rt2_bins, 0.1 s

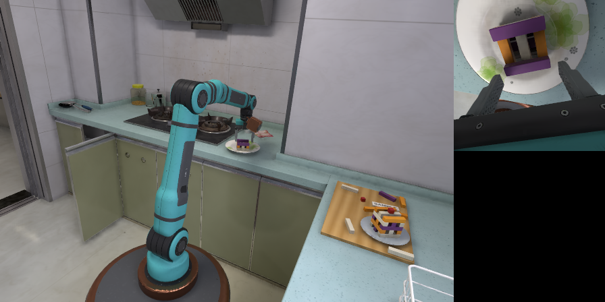R 746 -58 455, 0 0 -100, 41 -91 0, 83. Base. Camera -697 -561 1030, 85 36 -39, 41 -91 6

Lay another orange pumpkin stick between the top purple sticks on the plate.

0 118 113 134 128 128 135 64 128 128 128
